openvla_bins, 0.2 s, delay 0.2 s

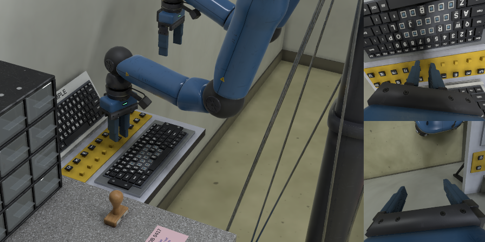R -36 -241 1941, -5 85 52, -42 46 -79, 94. L -174 36 1669, -6 85 52, -70 34 -63, 25. Base. Camera 952, 5 -85 -52

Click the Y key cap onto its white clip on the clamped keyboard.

128 128 128 128 128 128 255 127 127 132 128 117 122 67 128 128 128
